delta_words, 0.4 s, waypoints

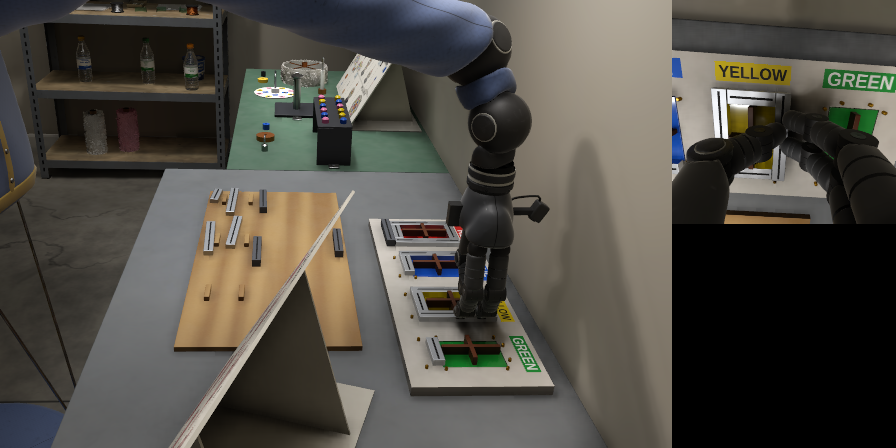R 213 517 836, -1 100 0, 7 0 -100, 0, tips 0 -9 176, 15 8 178, -15 7 178. Base. Camera 561, 2 43 90, 100 -4 0

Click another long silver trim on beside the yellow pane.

R left 1 down 10 tipaway 0t500514494i500489496m500488495 B500500500
